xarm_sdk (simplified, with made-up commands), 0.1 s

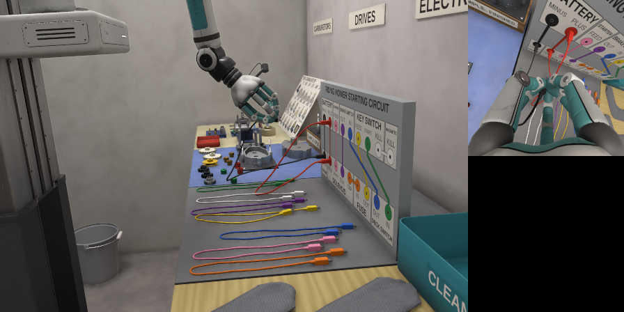R 553 240 221, 68 -17 -71, -45 -86 -22, 5, tips 0 -10 142, 7 -3 141, 5 7 142, -4 13 143, -11 -8 143. Base. Camera 375 -941 416, 5 97 -25, 100 -6 -6
arm.set_servo_cartesian([553.5, 239.7, 220.7, -162.6, -41.5, -39.5])
arm.set_gripper_position(28)
arm.move_thumb(0.0, -9.5, 141.8)
arm.move_index(7.3, -2.6, 140.7)
arm.move_middle(5.2, 7.2, 141.8)
arm.move_ring(-4.0, 12.9, 143.2)
arm.move_little(-11.3, -8.1, 143.3)
base.move(0.0, 0.0, 0.0)

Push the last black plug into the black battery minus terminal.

arm.set_servo_cartesian([603.8, 247.0, 225.4, -161.9, -42.4, -35.0])
arm.set_gripper_position(23)
arm.move_thumb(0.0, 4.1, 132.1)
arm.move_index(-12.8, 4.4, 124.4)
arm.move_middle(-8.2, -11.2, 124.0)
arm.move_ring(6.0, -11.1, 124.2)
arm.move_little(12.7, 6.9, 122.3)
